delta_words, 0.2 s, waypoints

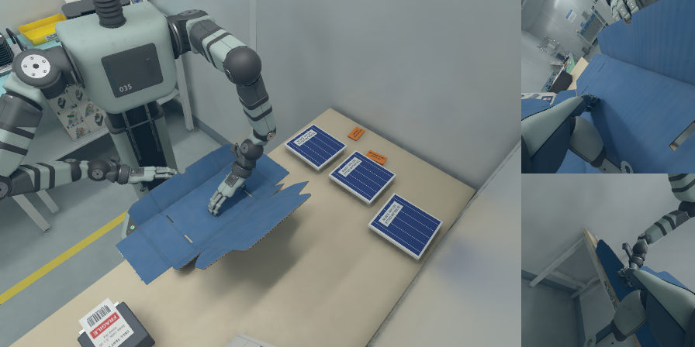R -317 906 716, 45 89 7, 88 -45 13, 81, tips 13 -31 89, 17 110 90, 4 110 91, -9 108 90. L -91 913 657, 0 100 -2, 71 1 71, 81, tips 13 31 89, 18 -110 90, 3 -112 90, -11 -111 87. Base. Camera 1710, 1 76 65, 100 -2 0

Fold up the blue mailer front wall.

R right 17 up 22 near 23 tipnear 1 tipleft 6t500500500i500500500m500500500r499505496 L right 1 down 9 away 2 tipaway 1 tipright 1t500499501i500500500m500507506r500500500 B500500500
